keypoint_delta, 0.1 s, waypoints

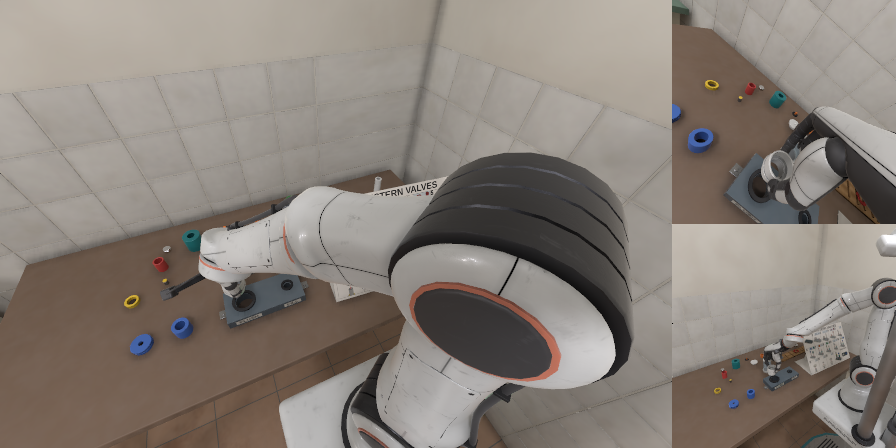R -274 617 396, -2 100 2, -52 -3 85, 31, tips 21 31 177, 22 102 178, 9 64 89, -14 60 80, -31 60 73. Base. Camera 737, 0 71 70, 100 0 0

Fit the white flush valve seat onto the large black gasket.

R512525492495500510510502482t500513498i501488498m500499500r500500500l501500500 B500500500
